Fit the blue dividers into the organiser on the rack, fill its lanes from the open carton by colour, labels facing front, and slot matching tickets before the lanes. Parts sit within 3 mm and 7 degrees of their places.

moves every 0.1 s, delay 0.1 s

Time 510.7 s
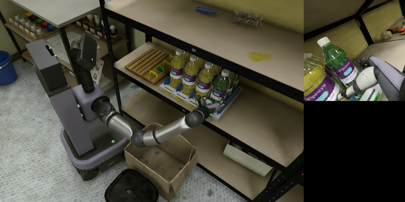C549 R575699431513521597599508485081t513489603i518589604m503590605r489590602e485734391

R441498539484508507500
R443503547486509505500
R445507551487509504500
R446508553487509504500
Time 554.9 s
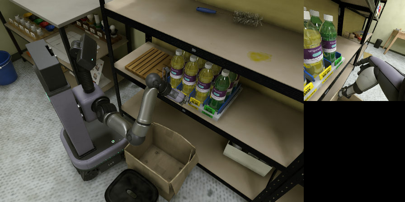C549 R538697425535584543577500437052t512495604i512584605m505537562r492533555e481725389

hold
hold
hold
hold
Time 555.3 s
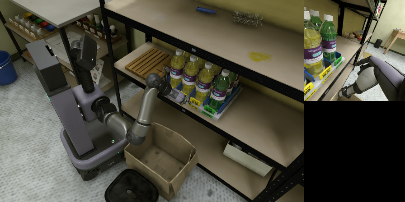C549 R538697425535584542577500437052t512495604i512584605m505537562r492533555e481725389

done
